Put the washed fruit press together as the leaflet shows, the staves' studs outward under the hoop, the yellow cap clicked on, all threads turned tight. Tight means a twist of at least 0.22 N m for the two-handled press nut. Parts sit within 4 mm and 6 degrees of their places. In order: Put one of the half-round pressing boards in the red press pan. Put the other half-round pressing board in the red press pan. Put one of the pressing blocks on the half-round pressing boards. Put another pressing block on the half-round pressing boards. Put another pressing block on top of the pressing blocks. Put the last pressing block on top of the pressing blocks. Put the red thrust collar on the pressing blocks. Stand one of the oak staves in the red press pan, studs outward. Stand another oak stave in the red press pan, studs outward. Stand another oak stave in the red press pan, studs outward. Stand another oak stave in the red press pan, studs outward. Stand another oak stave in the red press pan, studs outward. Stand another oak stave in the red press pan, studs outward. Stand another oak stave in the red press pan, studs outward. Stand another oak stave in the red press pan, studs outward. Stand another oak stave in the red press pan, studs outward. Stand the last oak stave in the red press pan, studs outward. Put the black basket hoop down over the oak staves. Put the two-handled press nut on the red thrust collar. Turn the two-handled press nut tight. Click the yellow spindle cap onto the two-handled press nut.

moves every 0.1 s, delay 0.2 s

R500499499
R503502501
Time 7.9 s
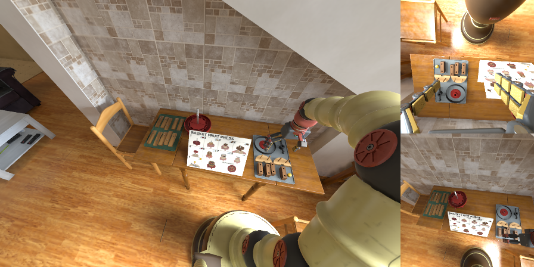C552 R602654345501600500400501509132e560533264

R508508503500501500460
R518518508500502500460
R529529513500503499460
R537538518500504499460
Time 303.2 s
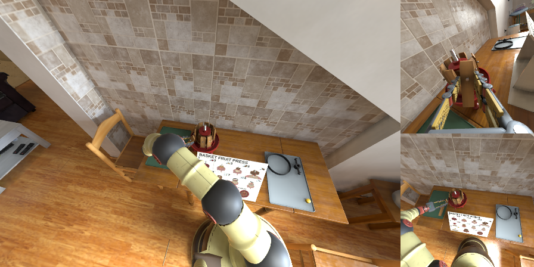C552 R480700391581529550543526414035e475599310

R518502513495487486500
R518502513498494493500
R514501510
R508500506
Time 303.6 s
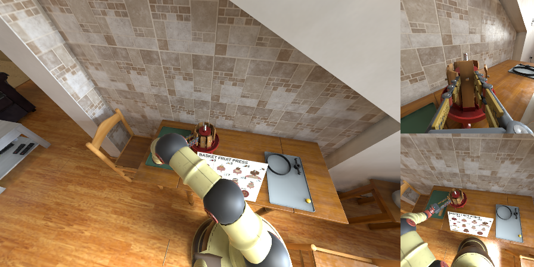C552 R488701397573514567567502426035e476601311

R504499502
hold
hold
hold
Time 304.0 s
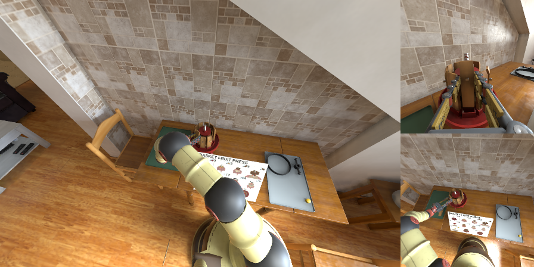C552 R491701399573514567568501426035e478602313

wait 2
R501501498
R500503498
R499504498
R500504499
R501503499
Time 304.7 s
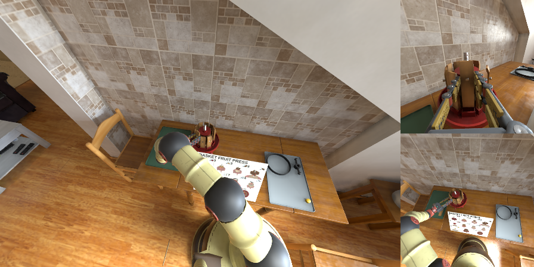C552 R491703399573514567568501426035e478602313

R501501499
R501502498
R501504498
R501504499
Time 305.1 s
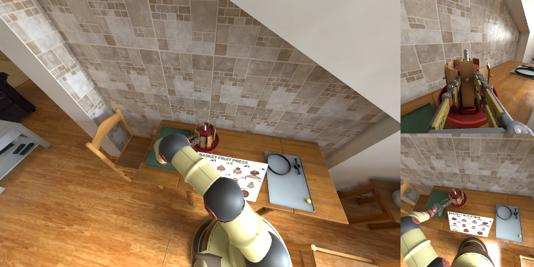C552 R490705399573514567568501426035e478604314

R501502499
hold
hold
hold
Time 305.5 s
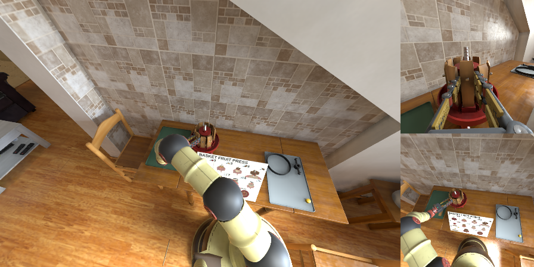C552 R490707399573514567568501426035e477606314

R501502499
R501506499
R501508499
R501507499500500500510
R501504499500500500507
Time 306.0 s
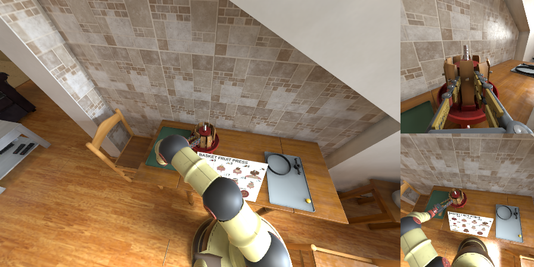C552 R490709399573514567568501426035e477608314

hold
hold
hold
hold
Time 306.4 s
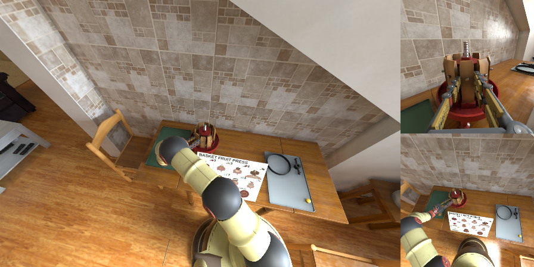C552 R490711399573514567568501426037e476610315

hold
hold
hold
R498497496
R494497492499500500500
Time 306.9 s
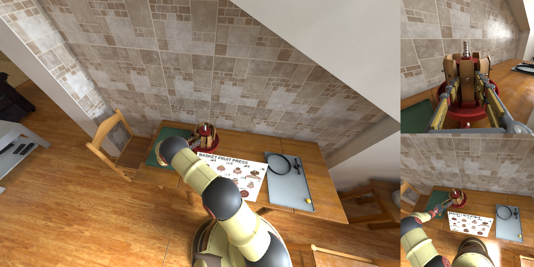C552 R490711399573514567568501426042e477610315

R489496488495500500500
R486497486488501500500
R486501489477502501500
R488506494468502503500
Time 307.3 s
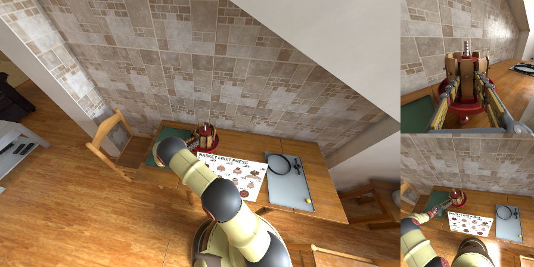C552 R487711395573517566568496427042e475608313

R486510497463501506500
R483514497461500509500
R479517497462499513500
R476519497464498516500
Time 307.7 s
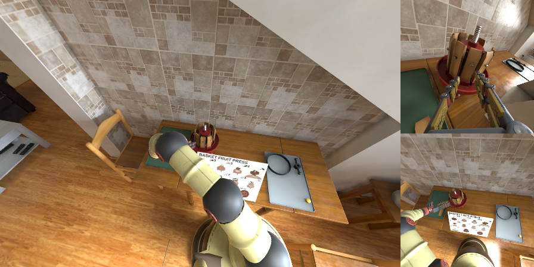C552 R480715393572549549567466435042e476599312

R475519497467497520500
R475520496471496524500
R474519497475495527500
R474519497478495530500
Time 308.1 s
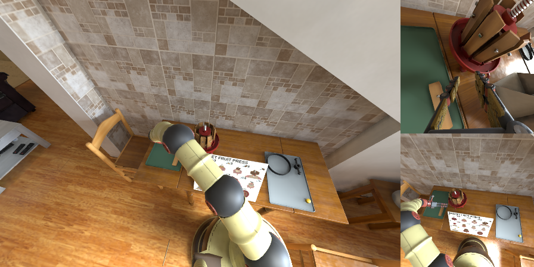C552 R470724391555582517580455459042e482597318

R475517498482495531500
R477515498486494530500
R483510498491495523500
R490505498495498516500
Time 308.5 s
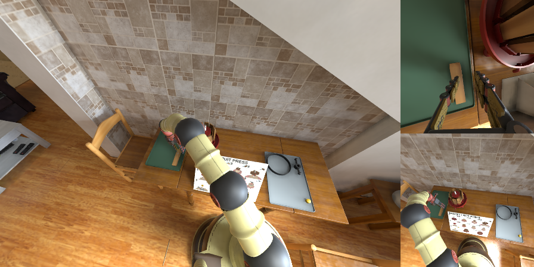C552 R458733390517598493595482476042e491598325

R496501499498499509500
R500499499
hold
hold
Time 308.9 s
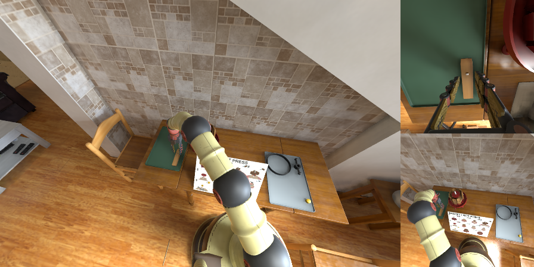C552 R454735390498599486598499481042e496599329

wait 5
R501498498
hold
R500498498
hold
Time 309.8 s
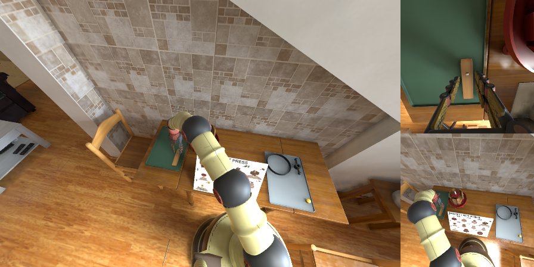C552 R454735390498599486598500481042e497598329

hold
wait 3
R501502499
R501506499
R502513499
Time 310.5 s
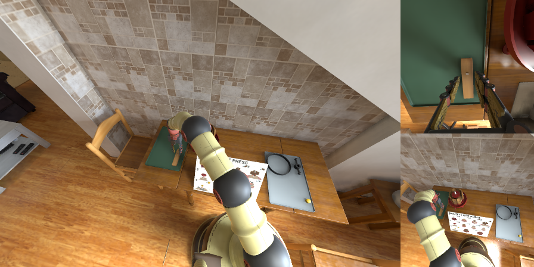C552 R454735390498599486598500481042e497598329

R501516499
R501514499
R501509499
R501503499
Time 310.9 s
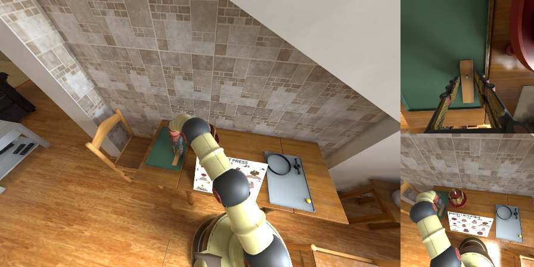C552 R454741390498599486598500481042e496603330

hold
R501498499500500500486
hold
hold
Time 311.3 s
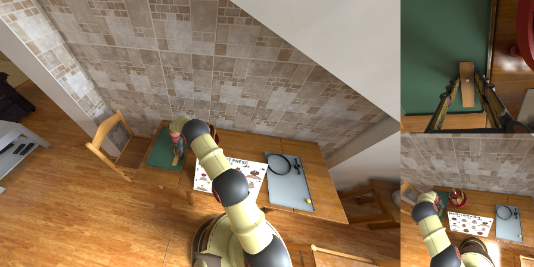C552 R454744390498599486598500481042e496605331

hold
hold
hold
hold
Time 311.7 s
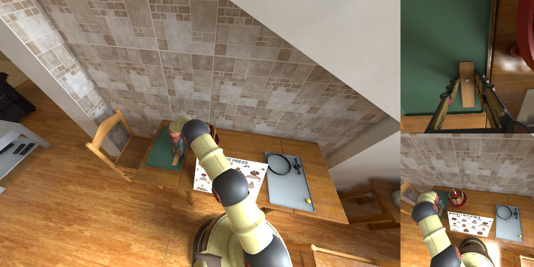C552 R454744390498599486598500481039e496605331

hold
hold
R501498498501500500490
hold
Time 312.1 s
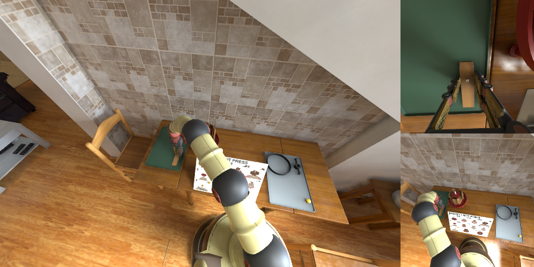C552 R454744390498599486598500481035e496605331

R501498499500500500500
hold
hold
hold
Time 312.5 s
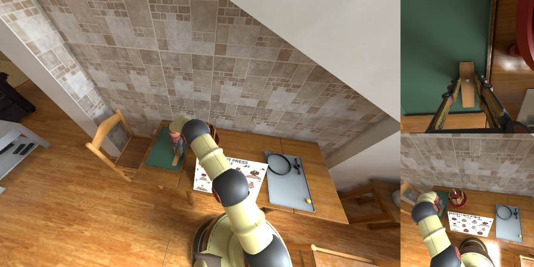C552 R454744390498599486598499481035e496605331

hold
hold
hold
hold
